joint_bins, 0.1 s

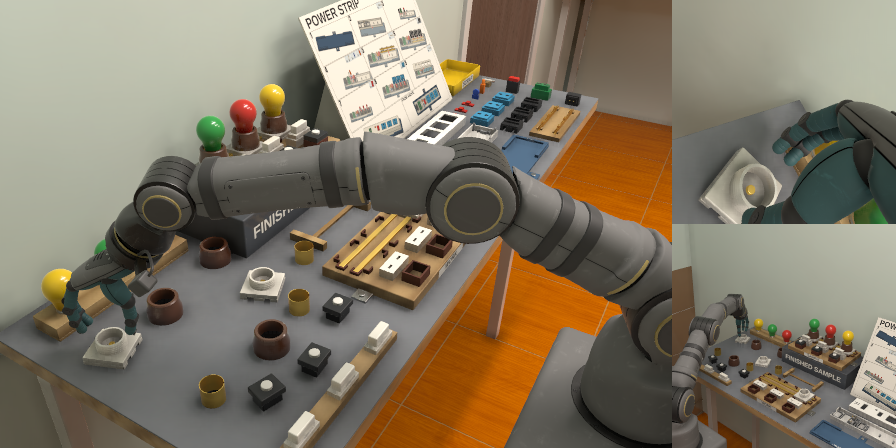R joints -24 54 4 46 -8 43 7, 641 291 48, 0 0 -100, 92 38 0, 47, tips 13 9 105, 20 69 106, 5 69 106. Torso joints 411. Base. Camera 92 645 578, 44 -71 -54, -85 -52 0

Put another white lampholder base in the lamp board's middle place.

128 128 128 128 128 128 128 150 128 128 128 128 128 128 128 128 128 128 128 128 128
